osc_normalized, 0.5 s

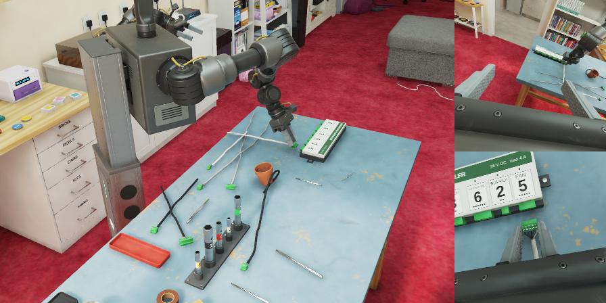R 545 -171 44, 28 -44 -85, -84 -54 0, 25. L 436 465 327, 62 -73 -29, -75 -66 6, 110. Base. Camera -430 -1436 966, 40 75 -52, 88 -48 -2

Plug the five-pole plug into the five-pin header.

[0.028, -0.048, -0.015, 0.000, 0.000, 0.000, 1.00, 0.000, 0.000, 0.000, 0.000, 0.000, 0.000, -1.00, 0.000, 0.000, 0.000]
